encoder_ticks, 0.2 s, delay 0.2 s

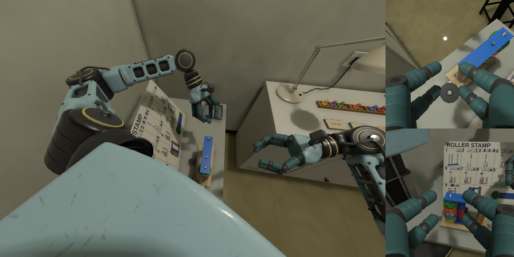R joints 46 37 -50 100 -53 89 -165, 336 -25 288, -62 71 -34, 75 66 0, 32, tips 19 -24 131, 19 24 131, -19 24 131, -19 -24 131. L joints 35 70 -38 115 112 -78 24, 390 191 234, -11 -65 -75, -98 17 0, 21, tips 19 19 131, 19 -18 131, -19 -19 131, -19 19 131. Torso joints 725. Base. Head 39 58. Camera 106 45 650, 41 34 -85, 63 -77 0
2577,2471,1474,3190,1448,3065,171,32,19,-24,131,19,24,131,-19,24,131,-19,-24,131,2449,2850,1618,3355,3326,1162,2316,21,19,19,131,19,-18,131,-19,-19,131,-19,19,131,725,0,0,2048,2496,2707

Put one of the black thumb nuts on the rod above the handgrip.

2577,2472,1475,3190,1448,3064,171,33,19,-24,131,19,24,131,-19,24,131,-19,-24,131,2435,2778,1563,3471,3252,1182,2369,21,19,18,130,19,-19,131,-19,-13,129,-19,12,129,725,0,0,2048,2495,2707
